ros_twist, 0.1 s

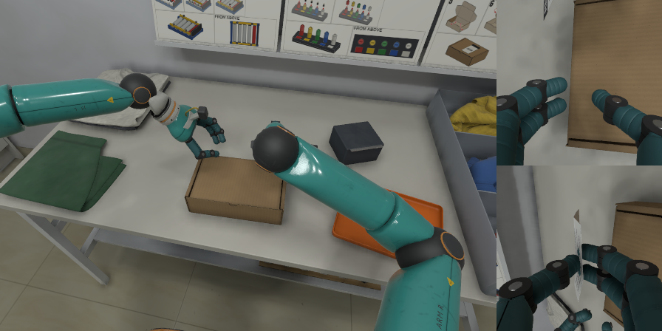R 609 -79 1000, 74 8 -67, -66 -9 -75, 0, tips 0 -6 144, 12 7 146, -12 6 146. L 616 72 951, 23 -57 -79, -97 -4 -26, 24, tips 0 21 145, 12 -20 147, -12 -20 147. Base. Camera 124 -123 1477, 64 14 -76, 21 -98 -1

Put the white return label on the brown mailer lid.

right_twist: {linear: {x: -0.087, y: 0.200, z: -0.039}, angular: {x: 0.00, y: 0.04, z: -0.17}}
right_gripper: {position: 0.000}
right_thumb: {thumb_x: 0.000, thumb_y: 0.000, thumb_z: 0.000}
right_index: {index_x: 0.000, index_y: 0.000, index_z: 0.000}
right_middle: {middle_x: 0.000, middle_y: 0.000, middle_z: 0.000}
left_twist: {linear: {x: 0.000, y: 0.000, z: 0.000}, angular: {x: 0.00, y: 0.00, z: 0.00}}
left_gripper: {position: 0.024}
left_thumb: {thumb_x: 0.000, thumb_y: 0.000, thumb_z: 0.000}
left_index: {index_x: 0.000, index_y: 0.000, index_z: 0.000}
left_middle: {middle_x: 0.000, middle_y: 0.000, middle_z: 0.000}
cmd_vel: {linear: {x: 0.000, y: 0.000}, angular: {z: 0.00}}
